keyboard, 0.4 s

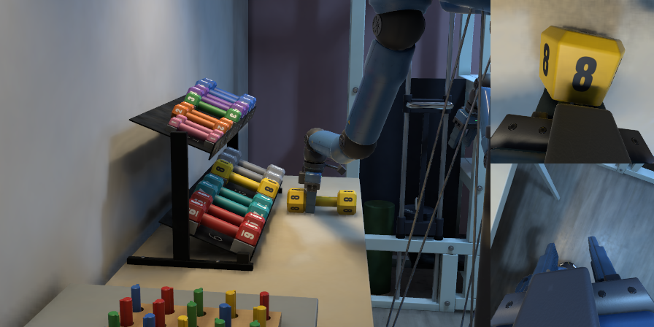R 705 374 2113, -17 88 44, 92 -1 38, 49. L 211 573 2033, -7 100 1, 15 0 99, 37. Base. Camera 587, 0 21 98, 100 0 0

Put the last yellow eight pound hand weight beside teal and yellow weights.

L> d1 r15 i1 j4 x10
